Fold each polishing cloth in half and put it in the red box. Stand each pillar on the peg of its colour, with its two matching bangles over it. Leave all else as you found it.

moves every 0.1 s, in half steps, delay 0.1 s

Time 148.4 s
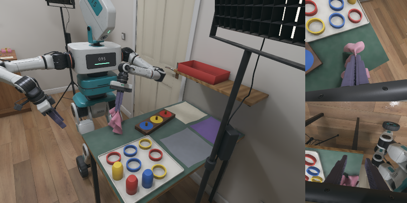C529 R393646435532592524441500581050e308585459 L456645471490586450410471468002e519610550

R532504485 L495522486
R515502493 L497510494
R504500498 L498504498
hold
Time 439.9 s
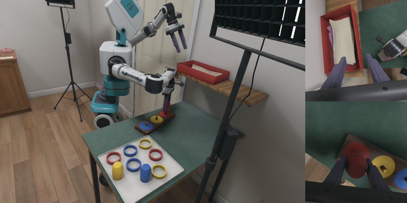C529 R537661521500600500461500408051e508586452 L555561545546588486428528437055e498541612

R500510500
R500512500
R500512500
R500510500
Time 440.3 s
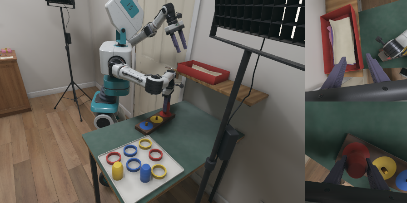C529 R537664521500600500461500408051e508588452 L555561545546588486428528437055e498541612

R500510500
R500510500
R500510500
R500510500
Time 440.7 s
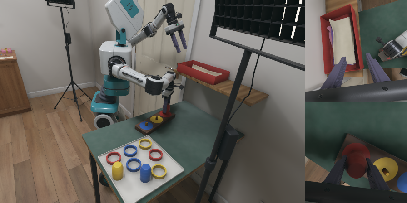C529 R537667521500600500461500408051e509589452 L555561545546588486428528437055e498541612

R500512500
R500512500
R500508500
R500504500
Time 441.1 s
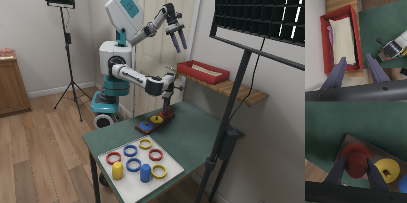C529 R537669521500600500461500408051e509590452 L555561545546588486428528437055e498541612

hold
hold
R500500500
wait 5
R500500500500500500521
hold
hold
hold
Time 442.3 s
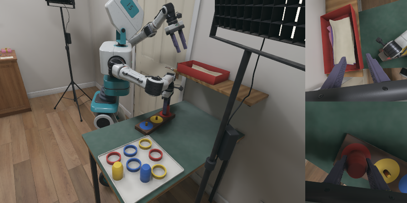C529 R537669521500600500461500408051e509590452 L555561545546588486428528437055e498541612

hold
hold
hold
hold
R500480500
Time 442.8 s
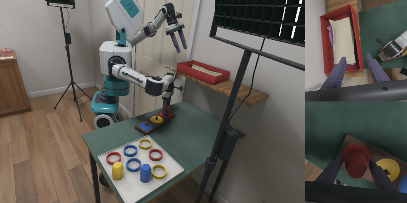C529 R537669521500600500461500408072e509590452 L555561545546588486428528437055e498541612

R500456500
R500432500
R500418498
R497414492
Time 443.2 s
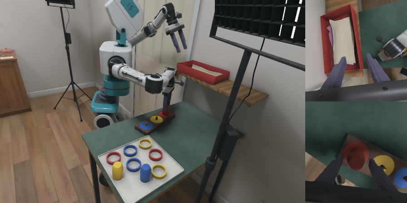C529 R537655521501600500461500408072e508585451 L555561545546588486428528437055e498541612

R492420479
R482446454500500502500
R474474429
R470492417
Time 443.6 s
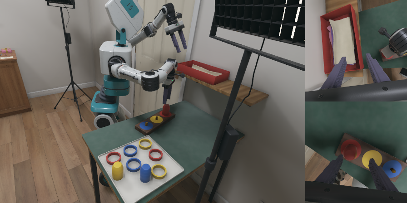C529 R534643514500600500461500408072e504581447 L555561545546588486428528437055e498541613

R470500417
R468504417
R468504415
R468504415
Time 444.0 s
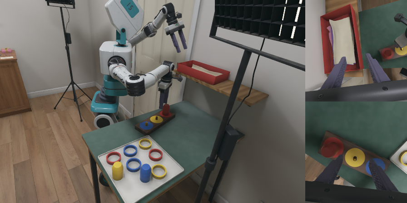C529 R526643493500600500461500408072e481584433 L555561545546588486428528437055e498541613

R470504417
R470504417
R468504417
R468504415
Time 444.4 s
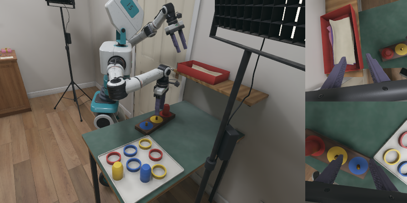C529 R520644477500600500461500408072e466585428 L555561545545588486428528437055e498541613

R468502415e418516494 Le500500500
R468502417
R468504417500500500500
R464504416
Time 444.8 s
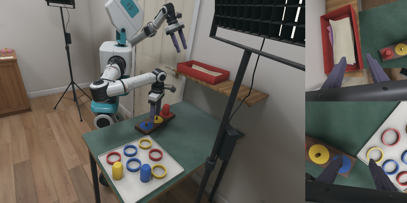C529 R513644458500600501461501408072e448588426 L555561545546588486428528437055e498541613

R461504420
R457504422
R455504421e444510515
R455504423
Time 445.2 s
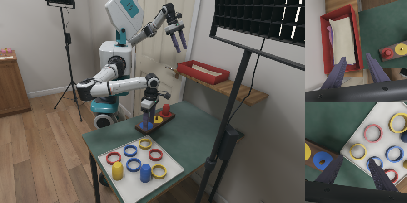C529 R504645440500600501461501408072e432590429 L555561545545588486428528437055e498541613

R455506423e452490516
R455506421
R455504423
R455504423
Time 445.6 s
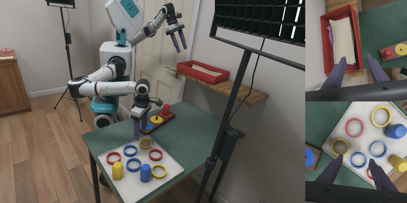C529 R494646423500600501461501408072e421589432 L555561545546588486428528437055e498541612

R455504421
R455504421e483500508
R455504421e487506507
R455506423e494502503
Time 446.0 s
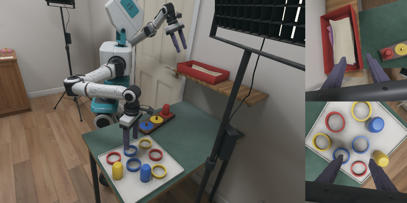C529 R483647404500600501461501408072e415589435 L555561545546588486428528437055e498541612

R455508423e494498503
R455516427
R460526436
R478536460
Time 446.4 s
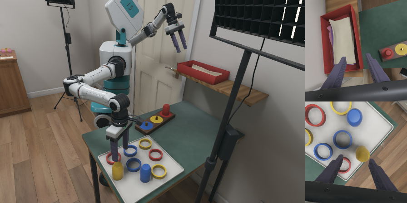C529 R473651388500600501461501408072e415589435 L555561545546588486428528437055e498541612

R493536485
R502522500
hold
R500500500
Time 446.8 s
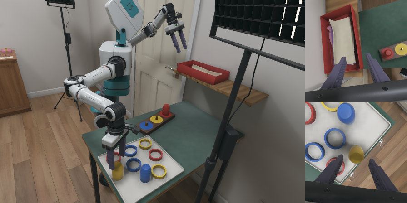C529 R472656387500600501461501408072e415590435 L555561545546588486428528437055e498541612

hold
R500502500
R500514500e502514500
R500528500e500516502
R500542500
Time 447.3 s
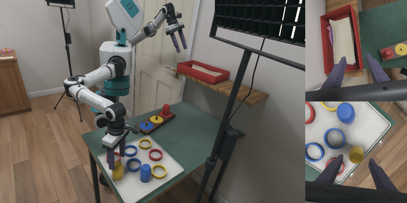C529 R472657387500600500461500408072e415591435 L555561545546588486428528437055e498541613

R500552500
R500556498
R500554498498500500500
R502542500e502518500
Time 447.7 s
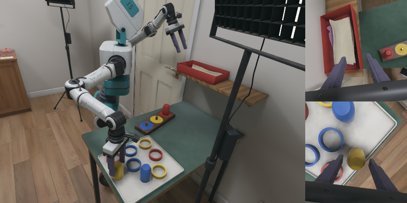C529 R472668387500600501461500408072e416593435 L555561545546588486428528437055e499541613

R502528500e502516500
R500514500e500506500
R500504500
hold
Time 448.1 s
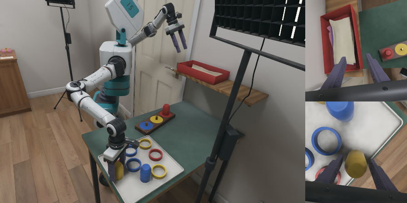C529 R472675386499600500461500408072e416596435 L555561545546588486428528437055e498541612

hold
R500500500500500500491
hold
hold
R500500500500500500491
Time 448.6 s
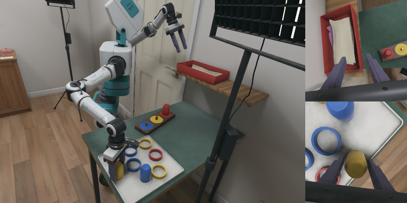C529 R472675386500600500461500408063e416596435 L555561545546588486428528437055e498541612

hold
R500500500500500500491
hold
R500500500500500500491
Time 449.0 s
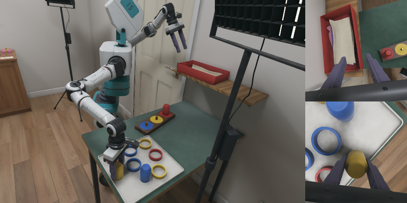C529 R472675386500600500461500408051e416596435 L555561545546588486428528437055e498541612

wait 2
R500478500
R500454502
R503432510500500498500
R510422521e487484505
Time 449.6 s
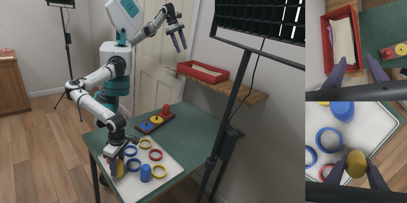C529 R473666387500600499461500408051e415593436 L555561545546588486428528437055e498541612

R522438544e489490505
R534464569e494496503
R539482582e494496503
R538488584
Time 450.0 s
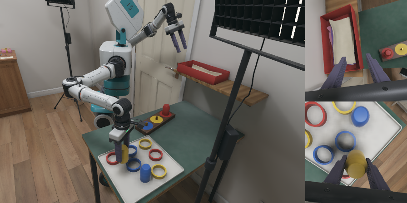C529 R479657401500600499461499408051e412591437 L555561545546588486428528437055e498541612

R538490584e504504498
R540492584
R542492584
R540490584
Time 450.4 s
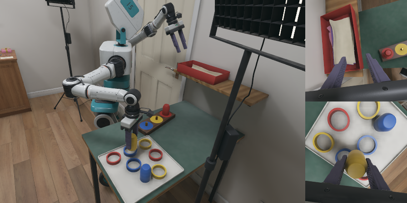C529 R488655419500600499461499408051e414591436 L555561545546588486428528437055e499541613

R540490584e525500486
R538490584e532506485
R538490584e544500482
R538492586e550494481
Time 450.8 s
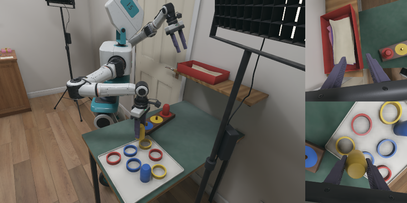C529 R495653435500600499461499408051e419591433 L555561545546588486428528437055e498541613

R536496588e552496481
R534498586e560498484
R534498588e564496482
R534498588e574492485
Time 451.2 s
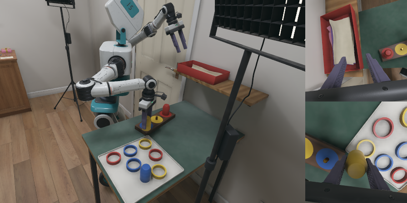C529 R504652457501600499461499408051e435589428 L555561545546588486428528437055e498541613

R530500587502500500500
R532498587
R530500589
R532500589
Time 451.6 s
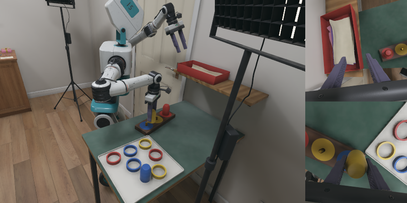C529 R511652476500600499461500408051e455587426 L555561545546588486428528437055e498541613

R532500587
R532500585
R532508583
R529520577
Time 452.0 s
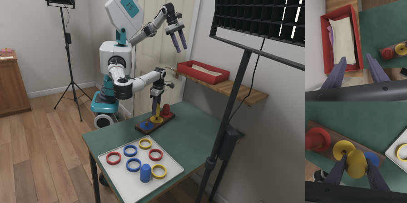C529 R517652492500600499461500408051e473585429 L555561545546588487428528437055e498541613

R516530548
R504534516
R500524500
R500508498
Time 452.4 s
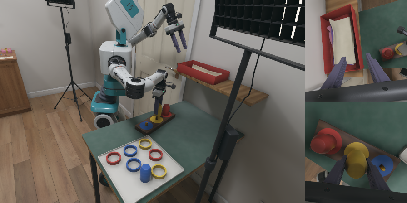C529 R520659501500600500461500408051e486587434 L555561545546588486428528437055e498541613

hold
hold
hold
R498502500
R496508500
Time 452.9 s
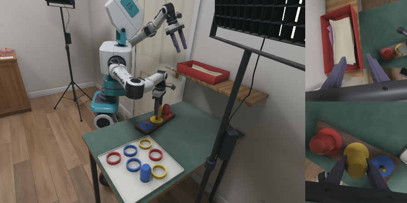C529 R520659501501600500461500408051e485587434 L555561545546588486428528437055e498541613

R494510499
R498510500
R500510500
R500512500
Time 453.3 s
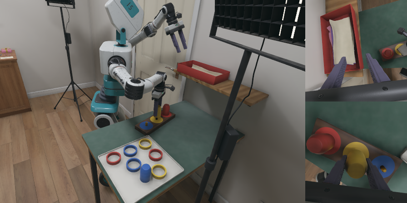C529 R520662501500600500461500408051e485587434 L555561545546588486428528437055e498541613

R500512500
R500510500e504494500
R500510500
R500510500
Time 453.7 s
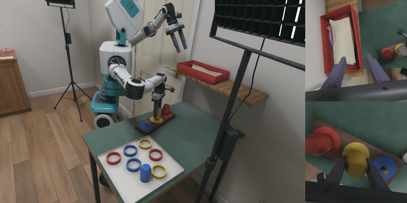C529 R520664501501600500461500408051e486587434 L555561545546588486428528437055e498541613

R498512500
R500510500
R500510500
R500510500
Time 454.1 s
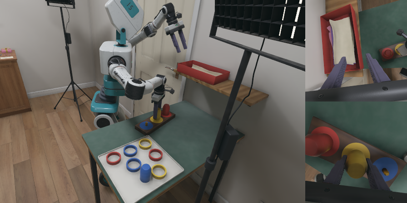C529 R520666501500600500461500408051e486588435 L555561545546588486428528437055e498541613

R500510500
R500510500
R500510500
hold
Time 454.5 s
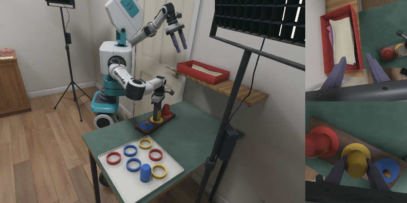C529 R520669501500600500461500408051e486588435 L555561545546588486428528437055e498541613

R500500500
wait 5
R500500500500500500521
hold
hold
hold
hold
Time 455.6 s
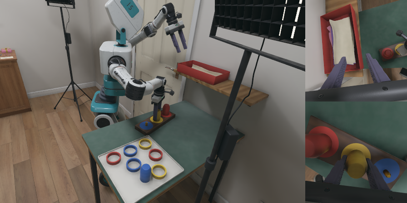C529 R520669501500600500461500408057e486588435 L555561545546588486428528437055e498541613

hold
hold
hold
R500478500
R500454500
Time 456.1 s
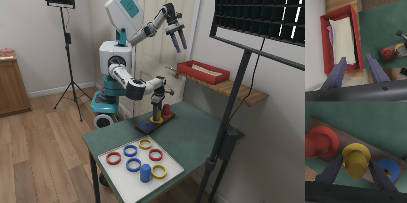C529 R520669501500600500461500408072e486588435 L555561545546588486428528437055e498541613

R500430502
R500414498
R499412488500500502500
R499420472
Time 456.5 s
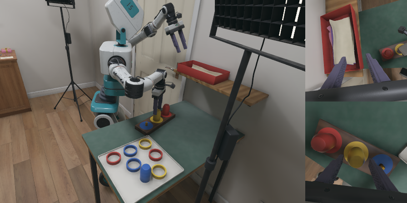C529 R520654501501600500461500408072e485585434 L555561545546588486428528437055e498541613

R497448445502496504500
R494478419501494506500
R493498407501494506500
R493504407500494504500
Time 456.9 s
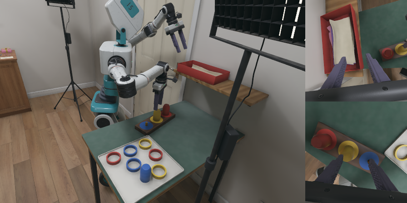C529 R519642487498600501464501407072e470585429 L555561545546588486428528437055e498541613

R493504407500492504500
R493504407500492504500
R493506407500494504500
R493506407500494504500e454510500
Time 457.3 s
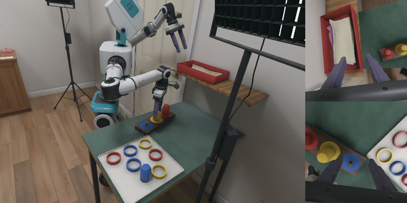C529 R517643469495600502468500405072e458586427 L555561545546588486428528437055e498541613

R493504407500494504500e462510500
R491504407500494504500e466508501
R489506407500494504500e472506501
R487508406500494504500e476508502
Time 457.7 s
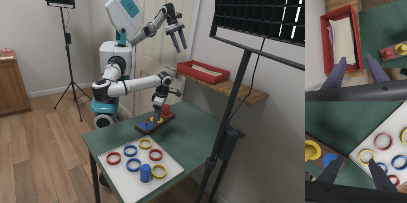C529 R515644449492600503473501404072e449588426 L555561545546588486428528437055e498541612

R485508408500494504500
R485508408500494504500
R483508408498494504500
R483508408498494502500
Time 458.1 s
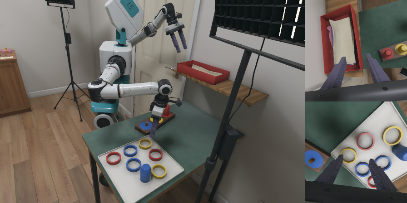C529 R511646426488599504478501403072e445589427 L555561545546588486428528437055e499541613

R483508408500494502500
R485506408500494504500
R485506408498494504500
R485508408498496504500e524502500
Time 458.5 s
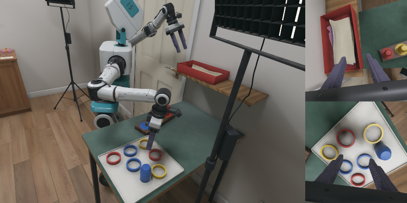C529 R508648408486599504481501402072e445588426 L555561545546588486428528437055e499541613

R486514410498496504500
R488522418498494504500
R491532447498496502500
R498534480
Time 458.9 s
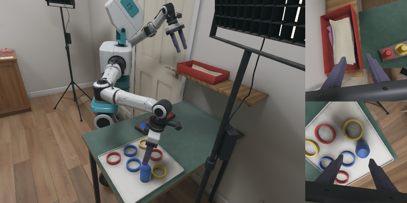C529 R504651389483598504485501401072e452587426 L555561545546588486428528437055e498541613

R502522496
R504508500
hold
hold
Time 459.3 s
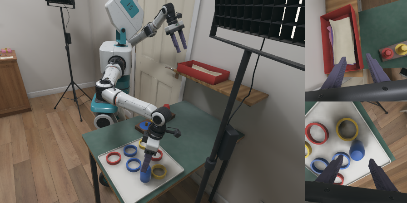C529 R504656386483598503485500401072e453587426 L555561545546588486428528437055e498541613

R500514500
R500528500
R500542498
R502552498
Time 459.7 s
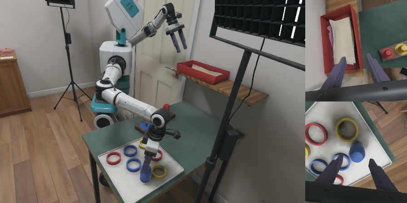C529 R504659386483598503485500401072e453587426 L555561545546588486428528437055e498541613

R500556500
R500552500498498500500
R500542498
R502528500
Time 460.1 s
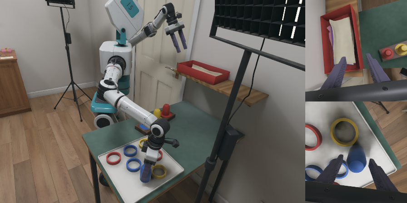C529 R504672386482598502486500401072e456587426 L555561545546588486428528437055e498541613

R500514500
hold
hold
hold
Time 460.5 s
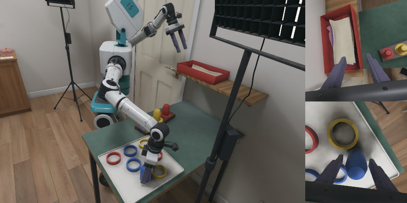C529 R504675386483598502486499401072e457587427 L555561545546588486428528437055e498541613

R500500500500500500491
hold
hold
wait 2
R500500500500500500491
